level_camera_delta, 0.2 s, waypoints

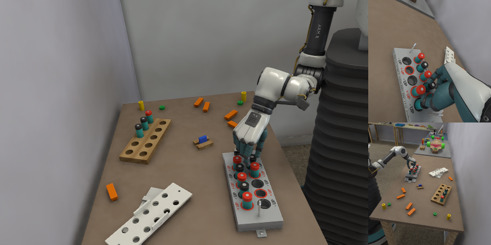R 141 574 657, -1 100 -1, -70 -1 -71, 19, tips 15 23 124, 16 71 125, 6 43 73, -10 41 63, -22 40 57. Base. Camera 667, -6 55 83, 99 10 0

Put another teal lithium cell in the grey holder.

R421485554500520499501t500500500i500500500m500501500r500500503l500500501 B500500500
